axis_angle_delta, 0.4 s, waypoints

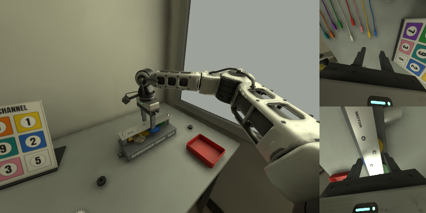R 512 -171 112, 0 0 -100, 98 20 0, 62. L 382 366 183, 0 1 -100, 98 -21 0, 40. Base. Camera 122 -40 413, 79 -39 -47, -44 -90 0

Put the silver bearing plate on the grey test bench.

right gripper: 2.2
left position: 0.0 0.0 0.0
base: 0.0 0.0 0.0
